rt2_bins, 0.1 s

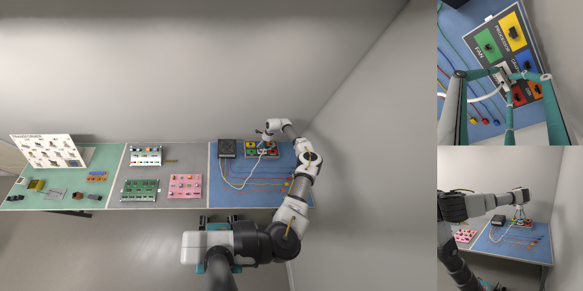R 651 -356 87, -1 0 -100, 55 -84 -1, 37, tips 0 -34 199, 3 2 192, -34 18 199. Base. Camera 39 -9 1199, 49 0 -87, -1 -100 0

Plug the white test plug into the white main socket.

0 129 127 126 128 128 125 224 128 128 128 128 128 128 128 128 128 128 128 128
